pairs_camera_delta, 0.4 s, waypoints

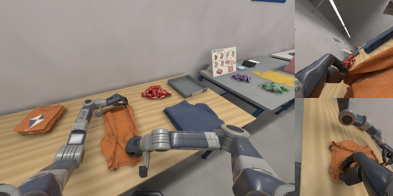R -65 292 505, 0 76 65, -94 -22 26, 11, tips 15 34 124, 23 59 126, 7 61 125, -10 40 66, -21 39 60. L -160 43 736, 65 33 68, -63 74 24, 0, tips 14 -40 125, 23 -53 126, 7 -53 126, -10 -43 56, -22 -42 51. Base. Head 0 40. Camera 1387, 0 -76 -65

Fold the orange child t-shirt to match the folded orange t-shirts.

R: position x=+0 y=+2 z=+1 rotation rx=-0.1 ry=+0.0 rz=+0.0 grip=+1 thumb thumb_x=+0 thumb_y=+0 thumb_z=+0 index index_x=+0 index_y=+1 index_z=+0 middle middle_x=+0 middle_y=+0 middle_z=+1 ring ring_x=+0 ring_y=+0 ring_z=+0 little little_x=+0 little_y=+0 little_z=+0 | L: position x=-9 y=+7 z=+2 rotation rx=+0.4 ry=+1.3 rz=-0.8 thumb thumb_x=+7 thumb_y=-44 thumb_z=-26 index index_x=-5 index_y=+22 index_z=-11 middle middle_x=-2 middle_y=+21 middle_z=-14 ring ring_x=+0 ring_y=+0 ring_z=+0 little little_x=+0 little_y=+0 little_z=+0 | base forward=+0 left=+0 turn_left=+0.0
